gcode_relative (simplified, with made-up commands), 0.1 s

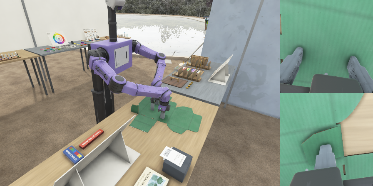R 557 -109 806, 0 5 -100, 1 -100 -5, 0. L 442 10 795, 1 0 -100, 1 -100 0, 89. Base. Camera 833 -1007 1514, -41 77 -48, 88 48 3

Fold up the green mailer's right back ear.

T1 G91 G1 X-0.1 Y0.3 Z-0.3
T2 G91 G1 X0.0 Y0.0 Z0.0 A0.0 B0.0 C0.0 S89.6
